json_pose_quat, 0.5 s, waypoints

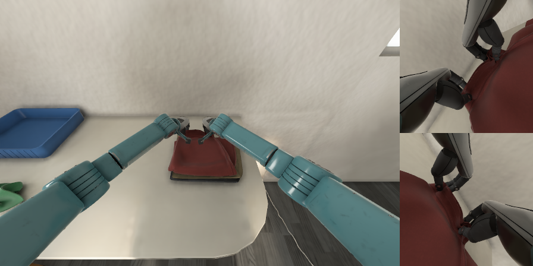R 701 -45 60, 26 -8 -96, 92 33 22, 0, tips 19 45 123, 23 59 126, 4 52 124. L 701 79 60, 26 4 -97, -92 32 -23, 0, tips 16 -49 121, 23 -60 126, 3 -58 125. Base. Head 0 42. Camera 155 0 559, 74 0 -67, 0 -100 0
{"right": {"position": [0.701, -0.045, 0.060], "rotation": [0.129, 0.579, 0.804, 0.044], "gripper": 0.000, "thumb": [0.019, 0.045, 0.123], "index": [0.023, 0.059, 0.126], "middle": [0.004, 0.052, 0.124]}, "left": {"position": [0.701, 0.079, 0.060], "rotation": [0.116, -0.581, 0.803, -0.060], "gripper": 0.000, "thumb": [0.016, -0.049, 0.121], "index": [0.023, -0.060, 0.126], "middle": [0.003, -0.058, 0.125]}, "base": [0.000, 0.000, 0.000], "head": [0.000, 0.734]}

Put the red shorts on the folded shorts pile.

{"right": {"position": [0.706, -0.044, 0.054], "rotation": [0.121, 0.586, 0.800, 0.041], "thumb": [0.015, 0.037, 0.125], "index": [0.021, 0.058, 0.125], "middle": [0.005, 0.058, 0.126]}, "left": {"position": [0.706, 0.079, 0.053], "rotation": [0.109, -0.586, 0.801, -0.056], "gripper": 0.001, "thumb": [0.015, -0.037, 0.124], "index": [0.021, -0.057, 0.125], "middle": [0.004, -0.059, 0.125]}}
